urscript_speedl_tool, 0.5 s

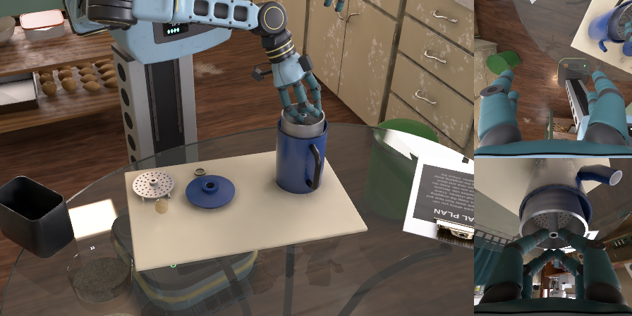R 152 648 1020, 43 88 -21, 45 0 89, 11, tips 19 -13 131, 19 15 132, -19 7 131, -19 -5 131. L 271 480 1250, 0 100 0, -82 0 -57, 112, tips 19 66 131, 19 -66 131, -19 -66 131, -19 66 131. Camera 1614, 0 60 80, 100 0 0

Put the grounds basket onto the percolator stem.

speedl(in_tool([0.036, 0.000, 0.063, 0.00, 0.00, 0.00]), a=5) # right
rq_move(255) # right
set_thumb([0.000, 0.000, 0.000]) # right
set_index([0.000, 0.000, 0.000]) # right
set_middle([0.000, 0.000, 0.000]) # right
set_ring([0.000, 0.000, 0.000]) # right
speedl(in_tool([0.000, 0.000, 0.000, 0.00, 0.00, 0.00]), a=5) # left
rq_move(0) # left
set_thumb([0.000, 0.000, 0.000]) # left
set_index([0.000, 0.000, 0.000]) # left
set_middle([0.000, 0.000, 0.000]) # left
set_ring([0.000, 0.000, 0.000]) # left
